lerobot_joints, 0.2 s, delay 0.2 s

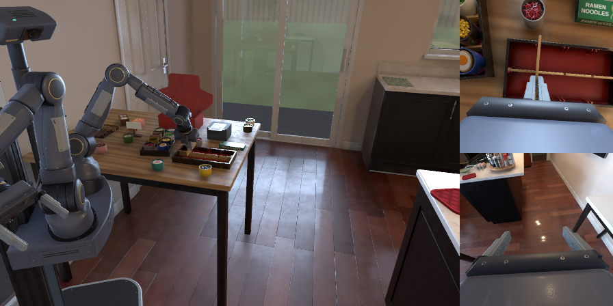R joints 91 -28 -29 120 60 76 72, 93 -512 278, 74 -46 -50, -53 -85 0, 110. L joints -9 34 -11 93 -49 51 90, 544 311 68, 21 38 -90, 88 -48 0, 4. Torso joints 503. Base. Camera 337 -1206 758, 24 87 -43, 97 -26 2
{"right_j1.pos": 91.0, "right_j2.pos": -27.8, "right_j3.pos": -28.8, "right_j4.pos": 119.8, "right_j5.pos": 59.7, "right_j6.pos": 75.8, "right_j7.pos": 71.7, "right_grip.pos": 100, "left_j1.pos": -8.9, "left_j2.pos": 33.6, "left_j3.pos": -10.9, "left_j4.pos": 93.1, "left_j5.pos": -49.0, "left_j6.pos": 50.8, "left_j7.pos": 90.5, "left_grip.pos": 4, "t1.pos": 503.5, "forward.pos": 0.0, "left.pos": 0.0, "turn_left.pos": 0.0}

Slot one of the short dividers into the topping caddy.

{"right_j1.pos": 91.0, "right_j2.pos": -27.8, "right_j3.pos": -28.8, "right_j4.pos": 119.8, "right_j5.pos": 59.7, "right_j6.pos": 75.8, "right_j7.pos": 71.7, "right_grip.pos": 100, "left_j1.pos": -8.8, "left_j2.pos": 33.9, "left_j3.pos": -11.3, "left_j4.pos": 93.7, "left_j5.pos": -49.3, "left_j6.pos": 49.8, "left_j7.pos": 91.2, "left_grip.pos": 0, "t1.pos": 503.5, "forward.pos": -0.1, "left.pos": 0.1, "turn_left.pos": 0.0}
